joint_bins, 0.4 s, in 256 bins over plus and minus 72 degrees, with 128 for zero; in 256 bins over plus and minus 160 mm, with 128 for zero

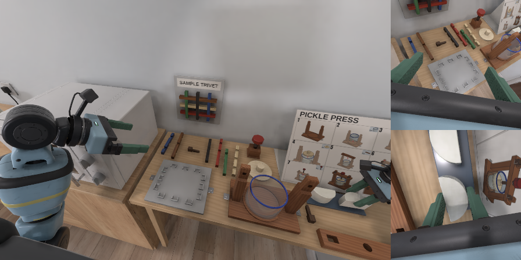R joints 74 51 -51 59 -101 86 -91, 550 -471 56, 1 22 -98, 100 3 2, 38. L joints 40 25 15 135 63 -103 173, 449 262 287, 62 -53 -58, -64 -77 1, 110. Torso joints 463. Base. Camera 161 19 591, 75 17 -64, 22 -98 0

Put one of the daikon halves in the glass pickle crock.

133 131 129 134 129 135 132 75 128 128 128 128 128 128 128 255 128 128 128 128
